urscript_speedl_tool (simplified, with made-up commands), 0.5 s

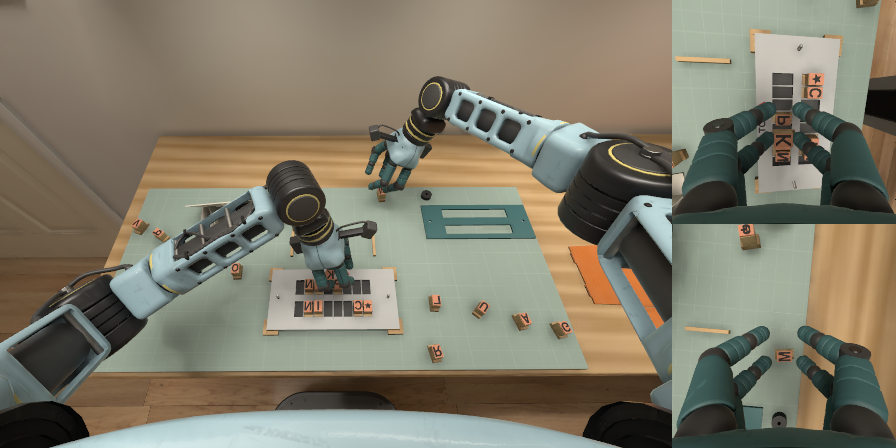R 96 546 469, -42 90 -4, -10 0 99, 27, tips 19 -22 131, 19 21 131, -19 22 131, -19 -22 131. L 6 543 238, 27 96 -10, 1 -11 -99, 16, tips 19 16 131, 19 -16 131, -19 -18 131, -19 17 131. Base. Head 0 57. Camera 1429, 0 84 54, 100 0 0

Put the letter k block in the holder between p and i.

right: speedl(in_tool([-0.009, -0.001, 0.021, 0.00, 0.00, 0.00]), a=5)
right: rq_move(182)
right: set_thumb([0.000, -0.004, 0.000])
right: set_index([0.000, 0.005, 0.000])
right: set_middle([0.000, 0.003, 0.000])
right: set_ring([0.000, -0.003, 0.000])
left: speedl(in_tool([-0.015, 0.000, 0.040, 0.00, 0.00, 0.00]), a=5)
left: rq_move(219)
left: set_thumb([0.000, 0.000, 0.000])
left: set_index([0.000, 0.000, 0.000])
left: set_middle([0.000, 0.006, -0.001])
left: set_ring([0.000, 0.000, 0.000])
set_base([0.000, 0.000, 0.000])
set_head([0.00, 0.00])
